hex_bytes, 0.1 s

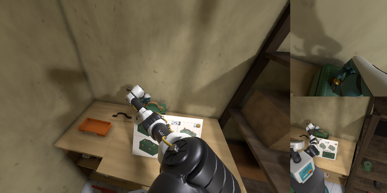R -11 624 728, 0 100 0, 50 0 86, 5, tips 17 32 124, 16 60 125, 6 44 70, -10 40 61, -21 40 56. Base. Head -54 37. Camera 1568, 0 60 80, 100 0 0

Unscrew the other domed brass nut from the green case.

80080080080580B5D6FFF8008008008008008008008008008008008007FE80D7F5800800800800800
